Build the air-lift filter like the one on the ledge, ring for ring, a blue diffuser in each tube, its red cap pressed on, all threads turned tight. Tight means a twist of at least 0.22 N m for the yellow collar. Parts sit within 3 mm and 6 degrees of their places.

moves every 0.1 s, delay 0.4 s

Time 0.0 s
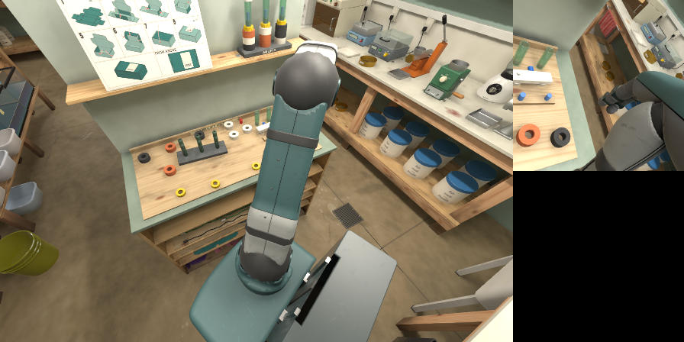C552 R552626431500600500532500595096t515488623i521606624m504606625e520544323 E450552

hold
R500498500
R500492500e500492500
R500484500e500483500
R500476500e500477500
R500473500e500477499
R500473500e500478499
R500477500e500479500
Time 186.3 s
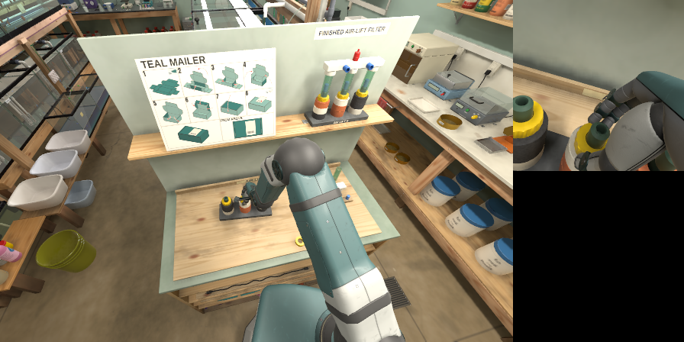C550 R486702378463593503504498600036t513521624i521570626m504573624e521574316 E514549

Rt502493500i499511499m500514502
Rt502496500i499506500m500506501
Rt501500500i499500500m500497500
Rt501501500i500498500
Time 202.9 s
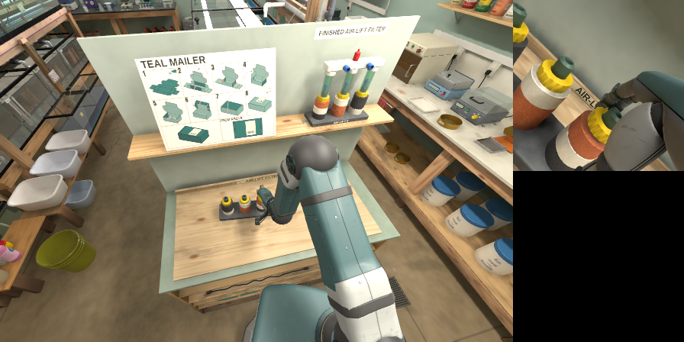C550 R508705375493597525472474592081t515499625i521596625m504596625e529576319 E514549

R509500498500502500500i499495501m500501500
R509500497500502500500i499494500m500503500
R509500495500502500500i499493500
R509500494i499492501
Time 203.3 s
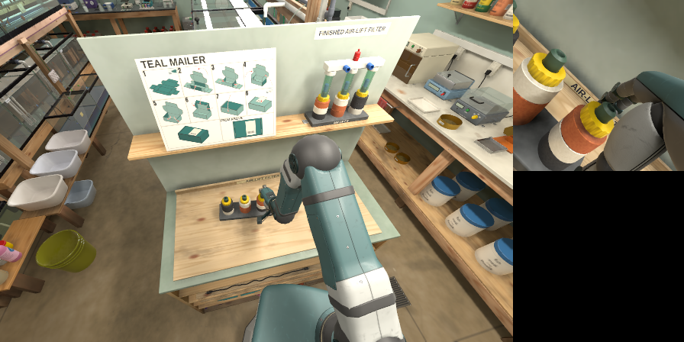C550 R511705375493597525474474593080t515499625i522598625m504591625e531576320 E514549

R508500492500501500500m500501500
R506499491500501500500i500492501
R504500490i501493501
R503500490i502493501
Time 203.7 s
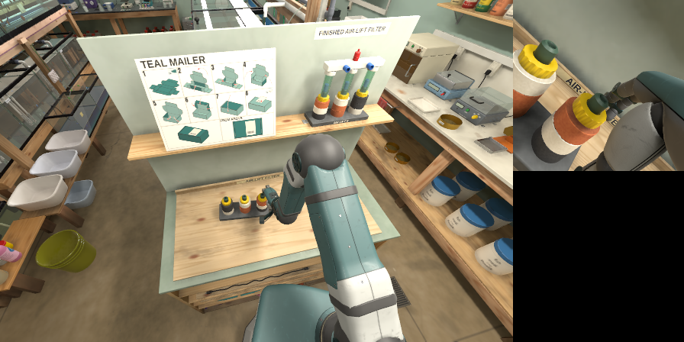C550 R514706375494597525476474594081t515499625i520597624m504593625e533575320 E514549

Ri502495501
hold
Ri502498500
Ri502499500
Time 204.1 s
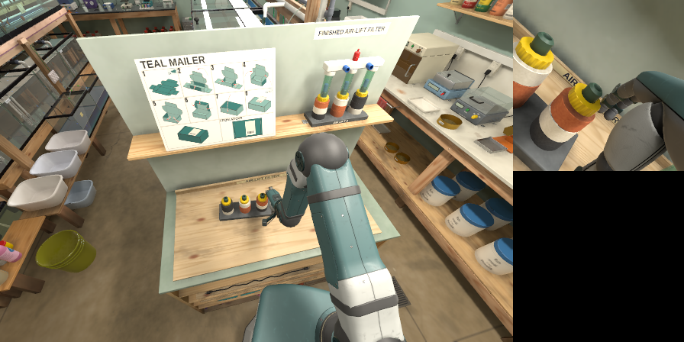C550 R517705372494597525478474594079t515499625i519593625m504594625e533575320 E514549

R499500498i502500500
R499500495i502501500
R499500491i502501500
R498500489i502501500
R497500489
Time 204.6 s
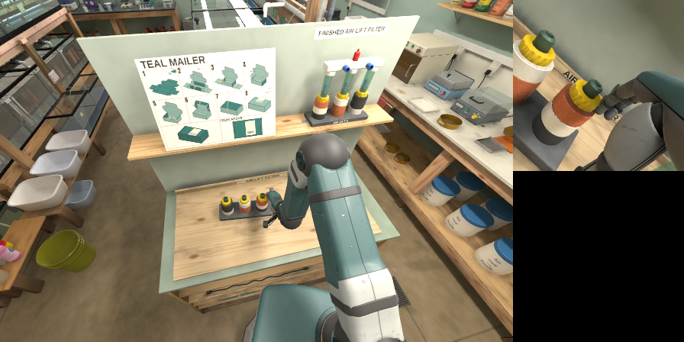C550 R518705371494597525478474594078t515499625i520591626m504594625e533575320 E514549

R495500490500498500500i502501500
R494500491
R492500492500498500500
R491499494500497500500i502502500
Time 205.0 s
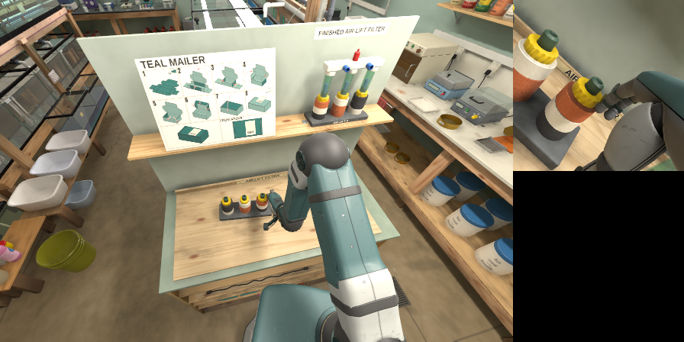C550 R518706368494597525478474594079t515499625i521593625m504594625e533574320 E514549

R490499495
R490500496500497500500i502503500
R491500498i501503500
R491500499500498500500i500503500
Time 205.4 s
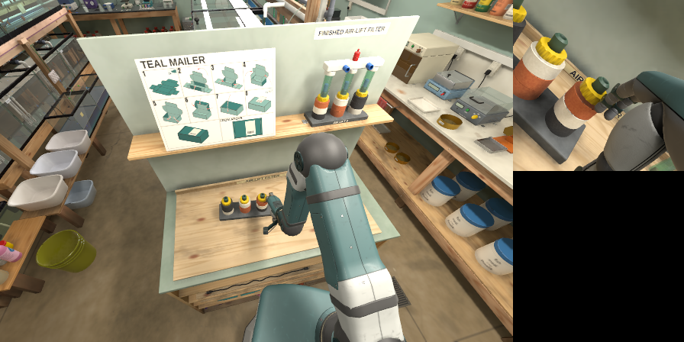C550 R516706364493597525476474594079t515499625i521592625m504594625e532574319 E514549

R492500498500498500500
R491500498500498500500
R490500498500497500500i499502500m501503501
R490500499i499499500m502504501
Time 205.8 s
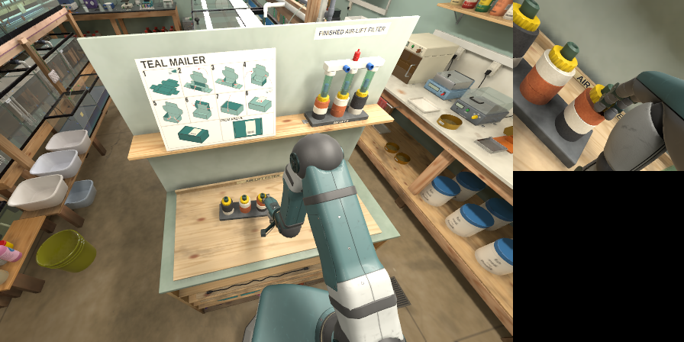C550 R513706363493597525473474593079t515499625i523593626m504594625e530574319 E514549

R489501500500497500500
R489501502i499498500m502506500
R489501504500498500500m502507500
R489501506500498500500m501508500
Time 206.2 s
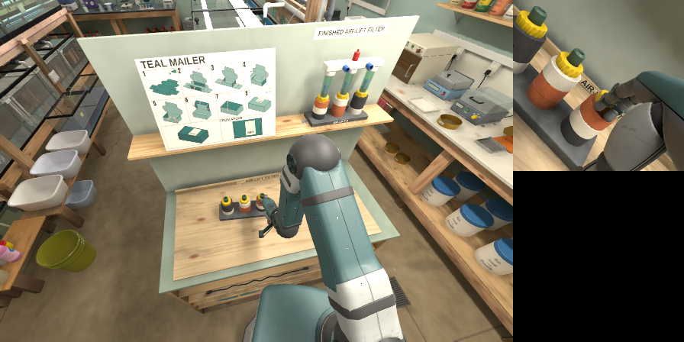C550 R510705362492597525471474592079t515499625i523596626m503591625e528574318 E514549

R490501508m500509500
R492500509499499500500m499509499
R494500510
R496500510m498506499
